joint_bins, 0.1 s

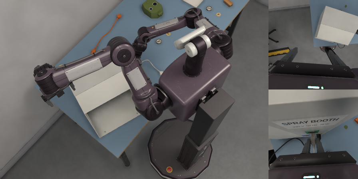R joints 69 23 -91 86 -52 -11 64, 495 55 176, 11 44 -89, 98 -18 4, 18. L joints 150 -4 103 90 84 59 -172, 371 490 597, 0 0 -100, 0 -100 0, 110. Torso joints 887. Base. Camera -274 497 1700, 37 -22 -90, -64 -77 -7

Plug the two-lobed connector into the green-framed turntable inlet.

128 126 128 127 128 128 128 0 128 128 128 128 128 128 128 255 128 128 128 128
